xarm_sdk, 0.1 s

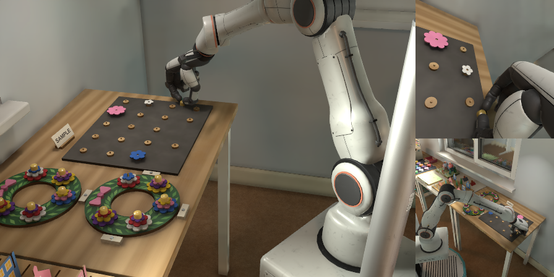R 748 -75 17, 0 0 -100, 100 1 0, 1, tips 24 48 155, 26 79 157, 9 62 102, -14 58 91, -30 56 82. Base. Camera -297 754 683, 64 -57 -52, -67 -74 -2
arm.set_servo_cartesian([748.4, -75.0, 16.8, 180.0, 0.0, 90.5])
arm.set_gripper_position(5)
arm.move_thumb(24.4, 47.9, 155.2)
arm.move_index(26.0, 78.6, 157.2)
arm.move_middle(8.9, 61.6, 102.5)
arm.move_ring(-13.7, 57.6, 90.9)
arm.move_little(-30.0, 55.9, 82.4)
base.move(0.0, 0.0, 0.0)

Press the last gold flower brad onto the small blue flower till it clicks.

arm.set_servo_cartesian([742.9, -67.4, 30.7, 179.9, 0.0, 90.5])
arm.set_gripper_position(0)
arm.move_thumb(25.4, 57.9, 151.2)
arm.move_index(28.0, 70.6, 153.2)
arm.move_middle(8.9, 61.6, 97.5)
arm.move_ring(-13.7, 57.6, 86.9)
arm.move_little(-29.0, 56.9, 78.4)
base.move(0.1, 0.2, 0.0)
